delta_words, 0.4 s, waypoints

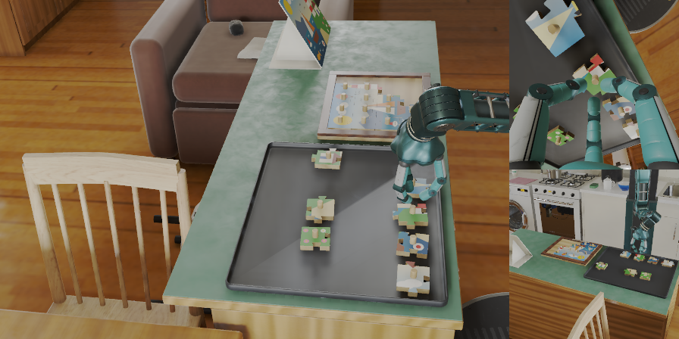R 258 814 1054, 0 100 1, 23 1 -97, 22, tips 0 -20 152, 17 10 152, -16 10 152. Base. Camera 879, -4 57 82, 100 7 0

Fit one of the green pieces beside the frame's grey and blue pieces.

R down 26 near 2 tipaway 0 open 1t500501500i500499500m501499500 B500500500
